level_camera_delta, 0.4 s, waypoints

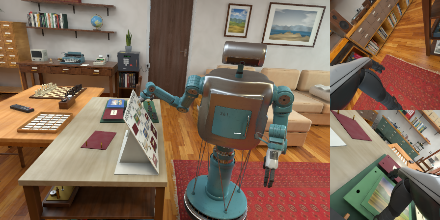R -177 565 1354, 0 100 0, -99 0 -15, 96, tips 15 -26 115, 21 120 116, 4 120 117. L 529 629 831, 5 99 16, 30 -17 94, 96, tips 15 12 123, 21 -106 124, 4 -106 125. Base. Camera 1388, 2 36 93, 100 -6 0

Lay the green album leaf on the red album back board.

R495500524500500500500t500500501i500500500m500500500 L500500500 B500500500
